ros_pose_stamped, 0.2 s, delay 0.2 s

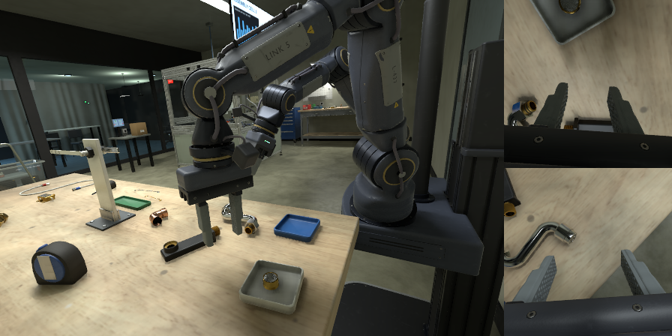R 389 320 88, 35 39 -85, 75 -67 0, 73. L 285 551 64, 0 0 -100, 44 90 0, 45. Camera 46 824 267, 51 -82 -26, -86 -51 -8
right_pose: {position: {x: 0.3889, y: 0.3203, z: 0.0883}, orientation: {x: -0.878, y: -0.393, z: -0.249, w: 0.111}}
right_gripper: {position: 0.0730}
left_pose: {position: {x: 0.2847, y: 0.5506, z: 0.0642}, orientation: {x: 0.224, y: 0.975, z: 0.001, w: 0.001}}
left_gripper: {position: 0.0445}

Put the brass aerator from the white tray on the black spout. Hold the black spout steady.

right_pose: {position: {x: 0.3693, y: 0.4178, z: 0.0647}, orientation: {x: -0.808, y: -0.482, z: -0.291, w: 0.173}}
right_gripper: {position: 0.0690}
left_pose: {position: {x: 0.2368, y: 0.5587, z: 0.0650}, orientation: {x: -0.142, y: 0.990, z: 0.001, w: 0.001}}
left_gripper: {position: 0.0395}
